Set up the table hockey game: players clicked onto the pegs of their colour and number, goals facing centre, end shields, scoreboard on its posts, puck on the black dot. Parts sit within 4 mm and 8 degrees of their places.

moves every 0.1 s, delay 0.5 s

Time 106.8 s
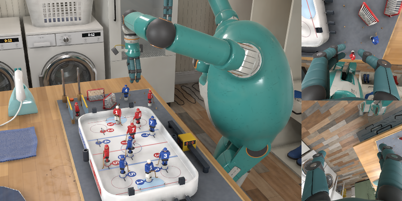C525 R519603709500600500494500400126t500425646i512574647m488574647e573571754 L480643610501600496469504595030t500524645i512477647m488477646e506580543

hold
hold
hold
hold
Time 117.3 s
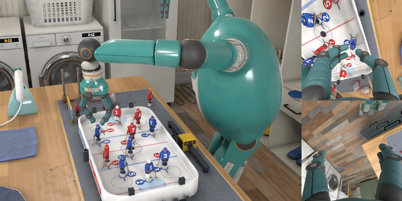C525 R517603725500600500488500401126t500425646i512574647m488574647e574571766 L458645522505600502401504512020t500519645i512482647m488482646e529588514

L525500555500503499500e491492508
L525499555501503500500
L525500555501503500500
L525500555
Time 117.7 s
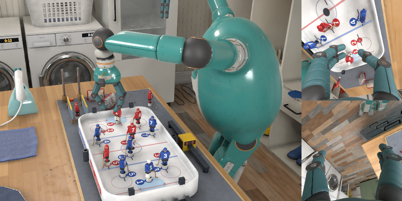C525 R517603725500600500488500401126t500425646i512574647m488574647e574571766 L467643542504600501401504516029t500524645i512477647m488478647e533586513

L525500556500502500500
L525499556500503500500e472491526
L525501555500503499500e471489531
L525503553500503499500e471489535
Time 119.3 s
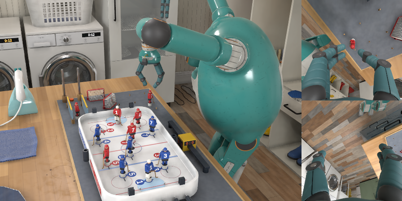C525 R517603724500600500488500401126t500425646i512574647m488574647e574571766 L499652614504600499404504528030t500524645i512477647m488477647e504580541

L498519500500499500500
L499522500t500496499i500503499m500503499
L500520500t500497500i500504500m500503500
L500514500t500495500i500505500m500505500
L500509500i500505500
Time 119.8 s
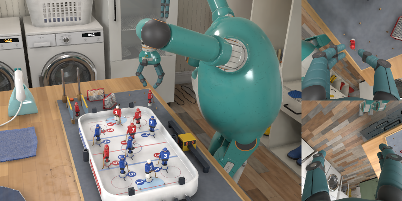C525 R517603725500600500488500401126t500425646i512574647m488574647e574571766 L499653614504600499404504528030t500524645i512477647m488477647e504581541

Lt500496500i500505500m500505500
Lt500495500i500505500m500505500
Li500505500m500505500
Lt500496500i500505500m500505500
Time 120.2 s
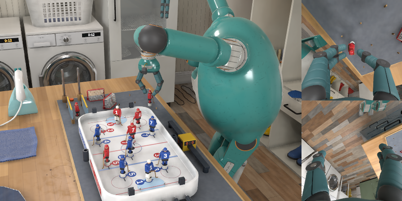C525 R517603725500600500488500401126t500425646i512574647m488574647e574571766 L499662614504600499404504527024t500521645i512480647m488480646e501585542

L500500500t500501500i500505500m500505500
Lt500497499i500502499m500502499
Lt500493497i500504498m500503498
Lt500488495i500505497m500505497
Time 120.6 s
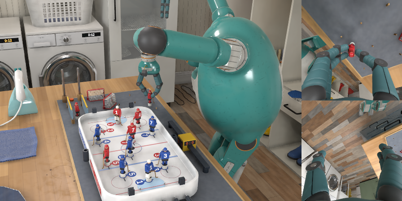C525 R517603725500600500488500401126t500425646i512574647m488574647e574571766 L499663614504600499404504527014t500516645i512485647m488485647e501586542

L500499500i500506497
L500490500t500490496i500507497m500507497
L500478500t500491497e506486499
L500464500e510479498
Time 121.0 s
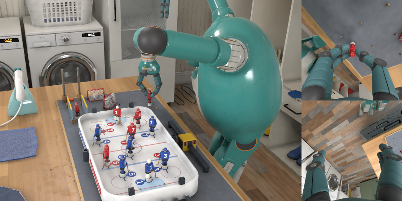C525 R517603725500600500488500401126t500425646i512574647m488574647e574571766 L499663614504600499404504527011t500516646i512488647m488487647e501586542

L499452499m500507498
L495446496
L491450491
L486467485
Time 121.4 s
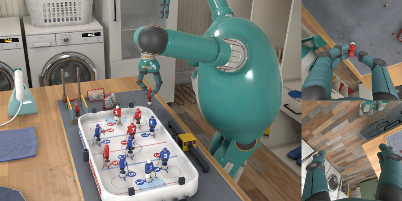C525 R517603725500600500488500401126t500425646i512574647m488574647e574571766 L499660614504600499404504527009t500514645i512487646m488487646e501585542

L482484481
L479495477
L476499474
L470501466e511506484
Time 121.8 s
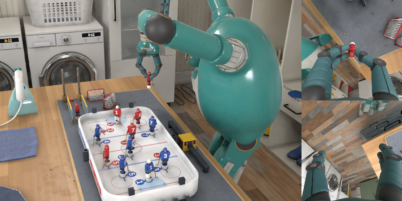C525 R517603725500600500488500401126t500425646i512574647m488574647e574571766 L497640612504600500404504527010t500514645i512487646m488487646e506576540

L464501457e514505482
L463500451
L465501448
L468501445499501500500
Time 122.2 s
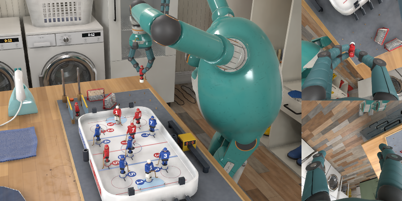C525 R517603725500600500488500401126t500425646i512574647m488574647e574571766 L489633603504600500404504528009t500514645i512487646m488487646e511576534

L472500445
L478500443
L483501442
L486503446
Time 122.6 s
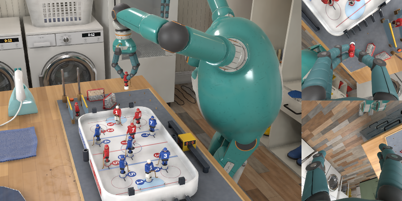C525 R517603725500600500488500401126t500425646i512574647m488574647e574571766 L474633584504600500404504527009t500514645i512487646m488487646e517579527

L488507454
L491519467e506505494
L495529480e503505496
L498529490e502505497
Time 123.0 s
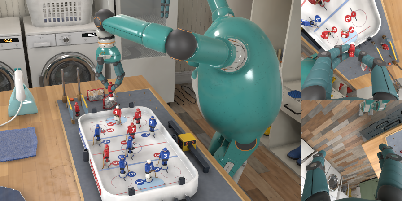C525 R517603725500600500488500401126t500425646i512574647m488574647e574571766 L463633559505600500404505528009t500514645i512487646m488487646e522583520

L499522497
L500514500
L500509501
L500504500
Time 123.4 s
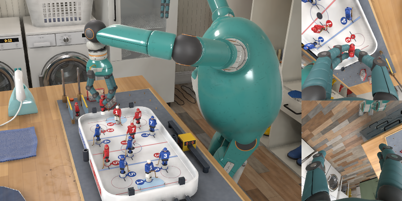C525 R517603725500600500488500401126t500425646i512574647m488574647e574571766 L459639541504600499404504528009t500514645i512487646m488487646e526585517

hold
hold
hold
hold
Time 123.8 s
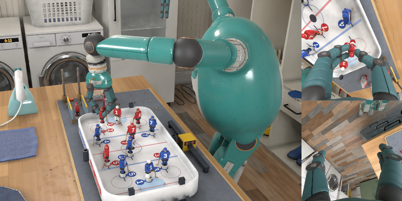C525 R517603725500600500488500401126t500425646i512574647m488574647e574570766 L458648540504600499404504528009t500514645i512487646m488487646e526587516

L500501500
L500503500
L500505500
L500506500
L500506500
L500506500
L500505500
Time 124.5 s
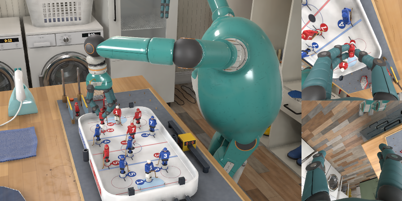C525 R517603725500600500488500401126t500425646i512574647m488574647e574570766 L458649540504600499404504528009t500514645i512487646m488487646e526588516

L500505500
L500506500
L500506500
L501506500
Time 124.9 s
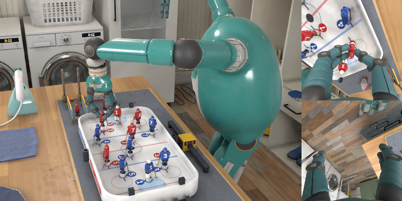C525 R517603725500600500488500401126t500425646i512574647m488574647e574570766 L458651539504600499404504528009t500514645i512487646m488487646e526588516

L501508500
L500509500
L499500500500500500500
L500500500m500508497
